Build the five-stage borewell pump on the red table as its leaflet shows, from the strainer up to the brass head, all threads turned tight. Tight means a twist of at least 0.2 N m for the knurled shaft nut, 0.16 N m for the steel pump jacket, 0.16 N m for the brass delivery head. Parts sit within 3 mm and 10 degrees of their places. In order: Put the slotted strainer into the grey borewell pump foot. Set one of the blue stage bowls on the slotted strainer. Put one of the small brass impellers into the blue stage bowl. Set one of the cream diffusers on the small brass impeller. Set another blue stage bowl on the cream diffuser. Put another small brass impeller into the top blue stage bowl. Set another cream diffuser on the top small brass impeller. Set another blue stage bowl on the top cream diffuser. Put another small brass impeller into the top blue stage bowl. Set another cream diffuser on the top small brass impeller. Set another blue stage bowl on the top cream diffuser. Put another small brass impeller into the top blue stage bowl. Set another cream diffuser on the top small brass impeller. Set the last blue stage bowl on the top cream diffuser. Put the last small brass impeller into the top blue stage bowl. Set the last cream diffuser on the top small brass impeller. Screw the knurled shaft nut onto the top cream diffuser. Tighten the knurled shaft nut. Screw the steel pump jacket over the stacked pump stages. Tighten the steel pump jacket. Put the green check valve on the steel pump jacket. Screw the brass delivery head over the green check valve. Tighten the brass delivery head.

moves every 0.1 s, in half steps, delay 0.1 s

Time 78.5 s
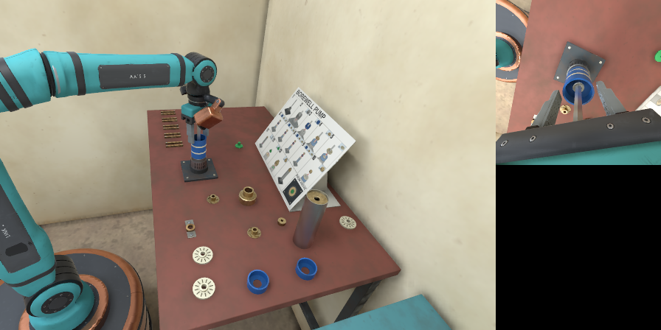C536 R470622450500600500557500582066

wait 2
R497482497
R500466492
R512454466
R527456432500500500493
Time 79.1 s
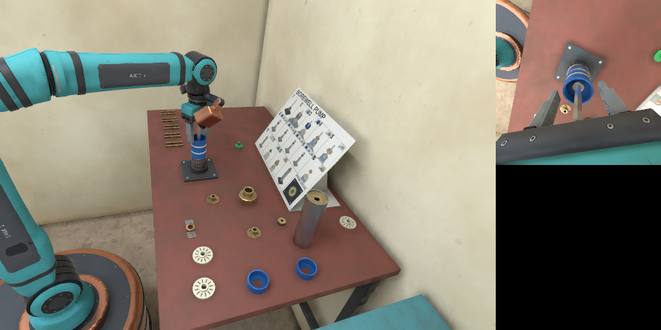C536 R470621450500600500557500582066

R543488399
R552530376500500500484
R555570369
R555592371
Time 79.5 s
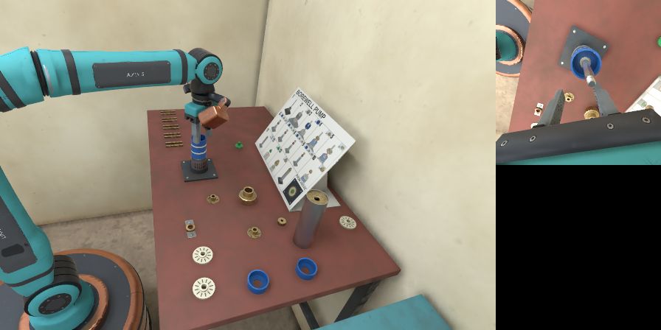C536 R476618438499600500557500582043

R549606380
R544608395
R532594421
R520574447498502498497
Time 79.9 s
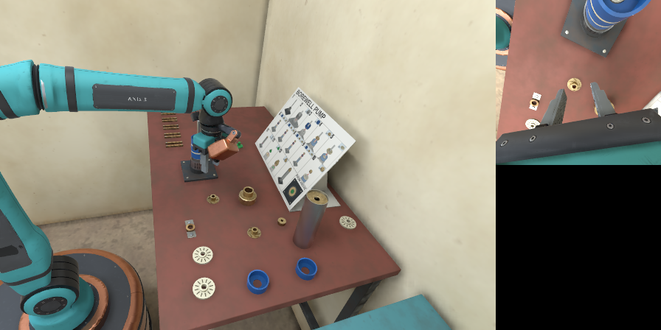C536 R484633419499600500557500582043

R508546471
hold
R499506496500500498500
hold
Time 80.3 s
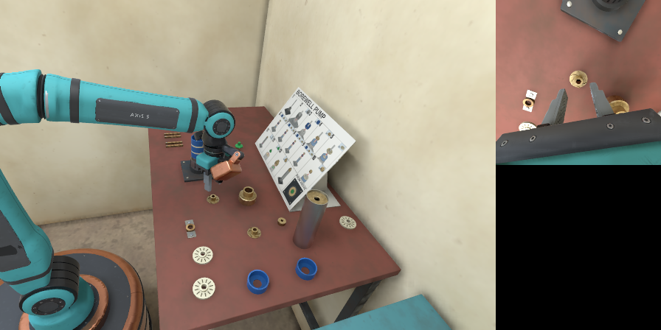C536 R487643413500600500557500582040

hold
hold
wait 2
R500512500
R500528498
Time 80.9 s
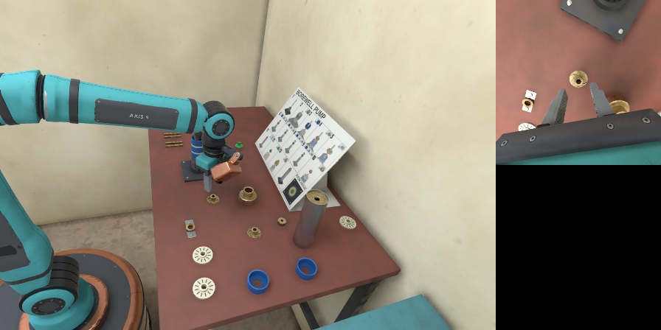C536 R487643413500600500557500582040

R500548498
R498558498
R498552500
R498540500
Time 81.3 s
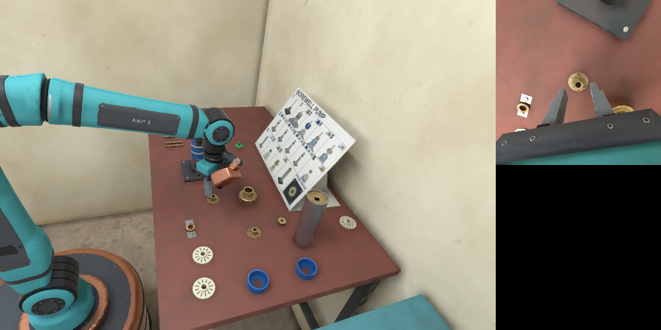C536 R487648412500600500557500582040

hold
hold
hold
hold
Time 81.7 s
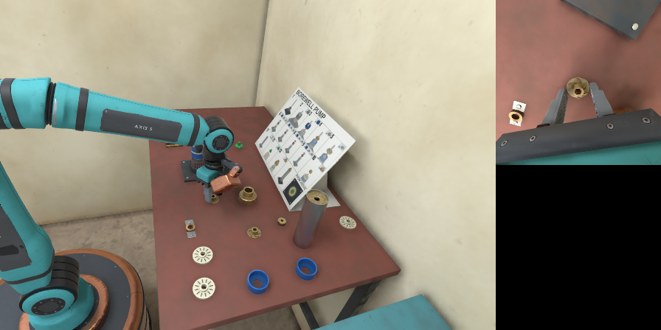C536 R487654413500600500557500582040

R498498498500500500473
hold
hold
R498498500
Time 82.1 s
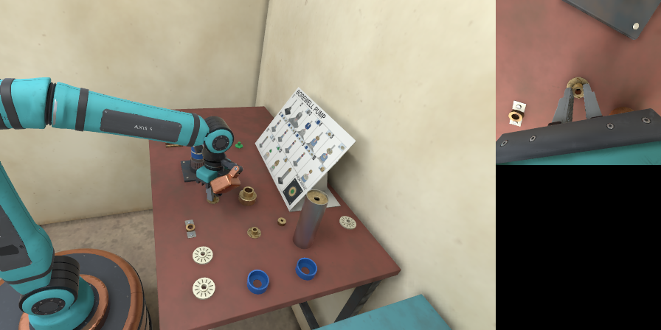C536 R487654412500600500557500582018

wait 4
R498484500
R498466500500498500500
R496430501500494500500
R494398507500488500500
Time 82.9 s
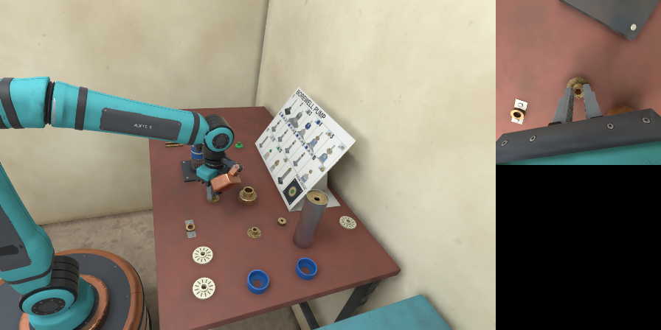C536 R487652413500600500557500582018

R491368514500480500500
R487352524500474500500
R482344537500470500500
R477342548500468500500
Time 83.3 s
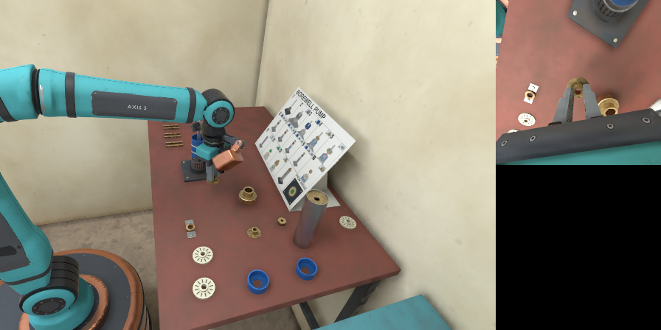C536 R486632415500600500548500588018

R470348563500466500500
R463354576500464502500
R457368593500464502500
R452384606502466502500
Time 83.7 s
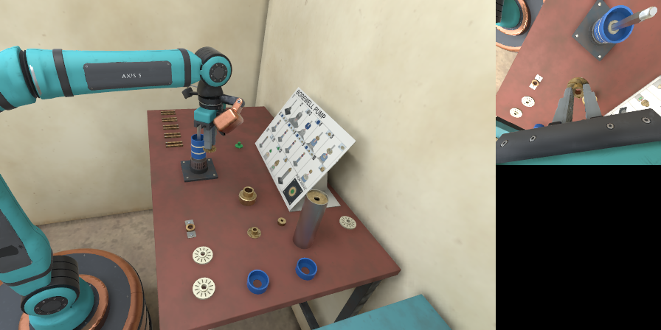C536 R482609425501600499531500595018

R446414617502470500500
R445444619502476500500
R451474602502482500500
R463494576502488500500
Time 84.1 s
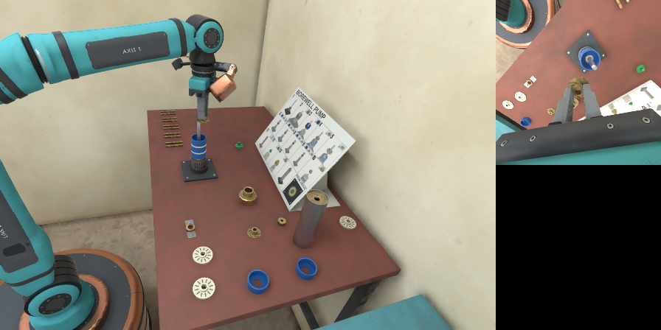C536 R474596442501600500516500599018

R478502544
R487502522
hold
hold
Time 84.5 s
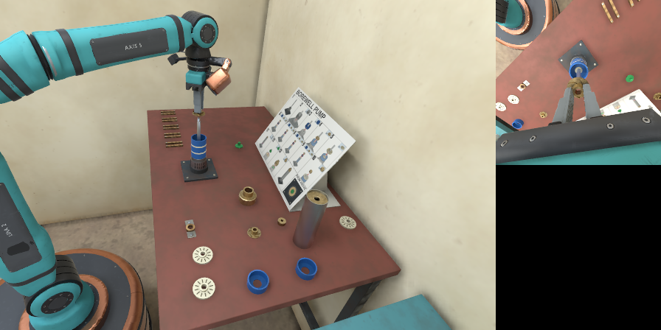C536 R470596450500600500512500599018

R498498500
hold
R498500498
R498508498
R498518498
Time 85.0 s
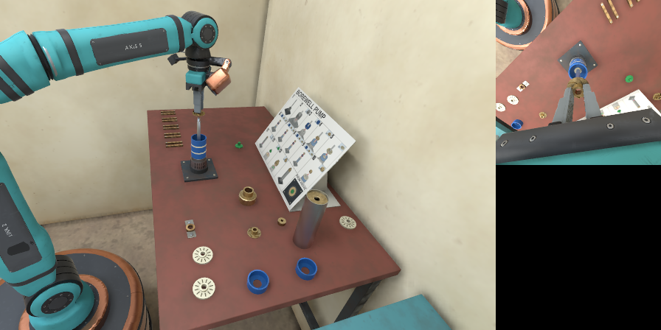C536 R470596450500600500512500599018

R498524498
R498528498
R497528497
R497528497
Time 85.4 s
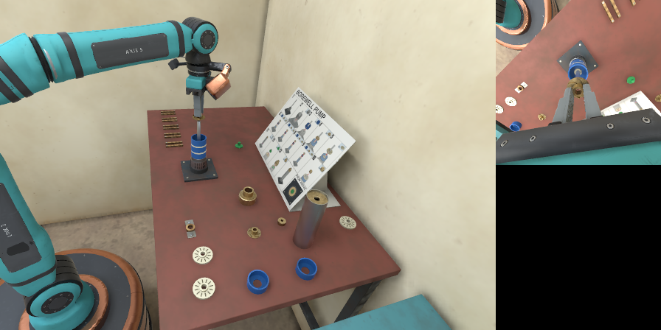C536 R470600450500600500512500599018

R498530498
R498536498
R498550498
R498564500
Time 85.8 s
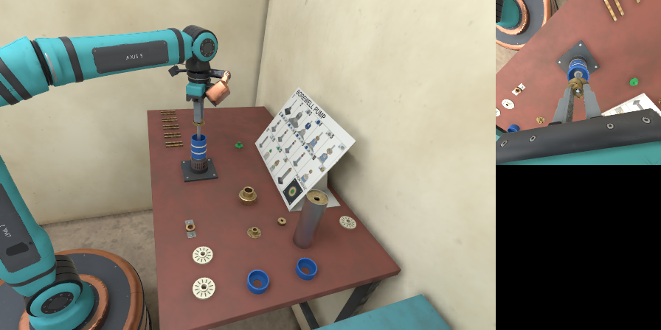C536 R470605450500600500512500599018

R498572500
R498570500500500500500
R498556498
R498540498
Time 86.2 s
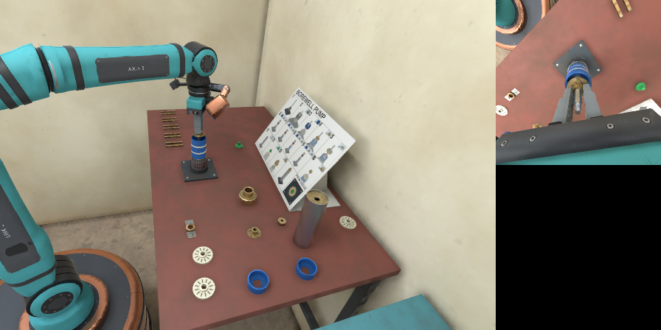C536 R470616450500600500512500599018

R498522498
hold
hold
hold
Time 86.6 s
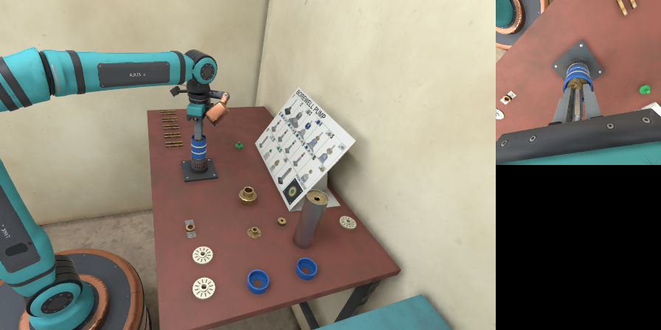C536 R470621450500600500512500599018

hold
R496498499500500500515
hold
hold
hold
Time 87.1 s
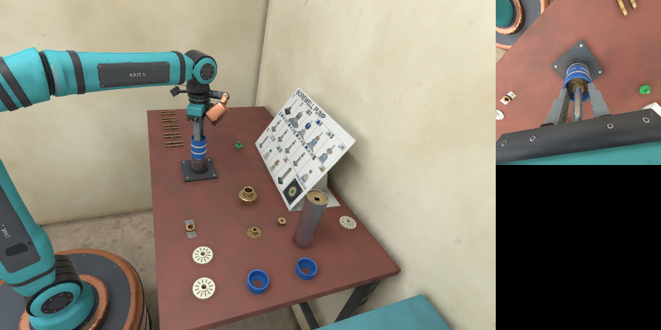C536 R470621450500600500512500599033

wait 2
R498488498
R498476498
R498452498
R498428498
